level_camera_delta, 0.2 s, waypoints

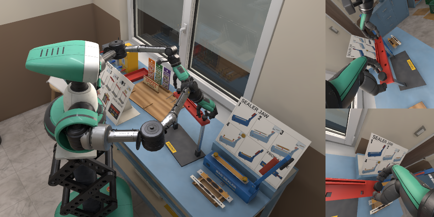R 262 995 1072, 0 100 0, 100 0 3, 38, tips 15 20 124, 23 73 126, 6 73 125, -10 40 66, -21 39 59. L 138 995 1289, 0 100 0, -66 0 76, 39, tips 15 -20 124, 23 -73 125, 7 -74 126, -10 -41 65, -22 -39 60. Base. Camera 1317, 3 66 75, 100 -4 0

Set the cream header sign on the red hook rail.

R500492500500500500499t500501501i500500500m500501500r500500500l501500499 L499492499501500500498t500499500i500500500m500501499r500500500l501500499
